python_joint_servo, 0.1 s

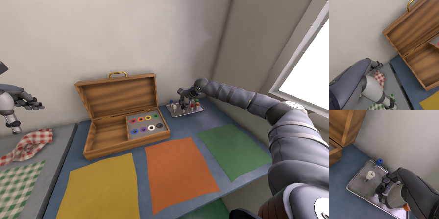R joints 86 59 -85 88 68 -60 35, 642 -353 56, 0 0 -100, 100 -2 0, 11, tips 15 33 124, 23 64 125, 6 52 124, -10 41 60, -22 41 54. L joints 127 62 -100 109 87 -81 48, 520 279 255, 0 0 -100, -100 0 0, 96, tips 15 12 123, 21 -106 124, 4 -106 125, -13 -107 122, -28 -104 102. Torso joints 554. Base. Head -20 37. Camera 132 -30 480, 75 -27 -61, -34 -94 0
right.servo_j([1.500, 1.033, -1.481, 1.536, 1.186, -1.046, 0.607])
right.gripper.move(0.011)
right.move_thumb(0.015, 0.033, 0.124)
right.move_index(0.023, 0.064, 0.125)
right.move_middle(0.006, 0.052, 0.124)
right.move_ring(-0.010, 0.041, 0.060)
right.move_little(-0.022, 0.041, 0.054)
left.servo_j([2.220, 1.082, -1.737, 1.911, 1.517, -1.417, 0.831])
left.gripper.move(0.096)
left.move_thumb(0.015, 0.012, 0.123)
left.move_index(0.021, -0.106, 0.124)
left.move_middle(0.004, -0.106, 0.125)
left.move_ring(-0.013, -0.107, 0.122)
left.move_little(-0.028, -0.104, 0.102)
torso.move(0.554)
base.move(0.000, 0.000, 0.000)
head.move(-0.350, 0.650)

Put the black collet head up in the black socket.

right.servo_j([1.525, 1.034, -1.464, 1.540, 1.204, -1.082, 0.594])
right.gripper.move(0.000)
right.move_thumb(0.016, 0.037, 0.123)
right.move_index(0.023, 0.059, 0.124)
right.move_middle(0.006, 0.051, 0.124)
right.move_ring(-0.010, 0.042, 0.059)
right.move_little(-0.021, 0.041, 0.054)
